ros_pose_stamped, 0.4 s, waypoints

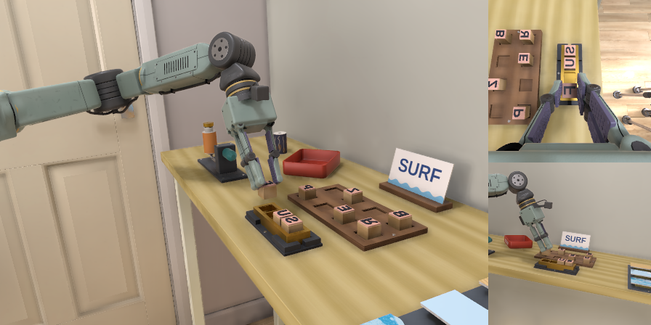R 661 -315 87, -15 -51 -85, -96 28 0, 25. Camera 247 -811 303, 57 77 -28, 79 -61 -7
pose: {position: {x: 0.6609, y: -0.3146, z: 0.0869}, orientation: {x: 0.577, y: -0.769, z: 0.165, w: 0.220}}
gripper: {position: 0.0247}

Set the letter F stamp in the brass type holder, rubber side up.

pose: {position: {x: 0.6601, y: -0.3152, z: 0.0805}, orientation: {x: 0.576, y: -0.771, z: 0.162, w: 0.219}}
gripper: {position: 0.0150}
